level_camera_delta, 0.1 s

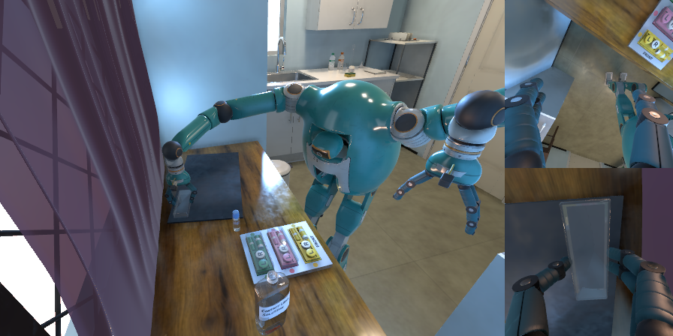R -301 643 791, 0 100 0, -100 0 -7, 49, tips 0 -33 145, 12 33 146, -12 33 146. L 411 386 430, 0 100 0, -68 0 73, 126, tips 0 75 145, 12 -74 147, -12 -74 147. Base. Camera 689, -1 53 85, 100 2 0

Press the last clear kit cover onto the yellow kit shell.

R500500500500500500485t500536486i500472492m500472492 L500500500 B500500500
